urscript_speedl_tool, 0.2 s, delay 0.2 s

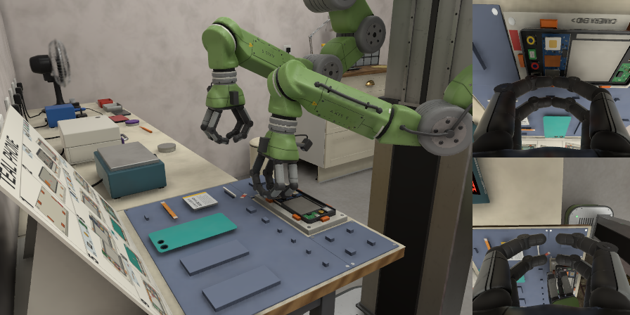R -31 250 861, 0 100 0, 86 0 51, 12, tips 19 -14 131, 18 14 131, -18 14 130, -18 -14 130. L 62 338 712, -18 98 -10, 49 0 -87, 0, tips 18 8 130, 18 -5 130, -18 -5 131, -18 8 131. Base. Camera 359, -1 32 95, 100 4 0

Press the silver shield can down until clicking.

speedl(in_tool([0.000, 0.000, 0.000, 0.00, 0.00, 0.00]), a=5) # right
rq_move(229) # right
set_thumb([0.000, 0.000, 0.000]) # right
set_index([0.000, 0.000, 0.000]) # right
set_middle([0.000, 0.000, 0.000]) # right
set_ring([0.000, 0.000, 0.000]) # right
speedl(in_tool([0.004, 0.002, 0.021, 0.00, 0.00, 0.00]), a=5) # left
rq_move(255) # left
set_thumb([0.000, -0.008, -0.002]) # left
set_index([0.000, 0.011, -0.003]) # left
set_middle([0.000, 0.001, -0.007]) # left
set_ring([0.000, 0.000, 0.000]) # left
set_base([0.000, 0.000, 0.00])
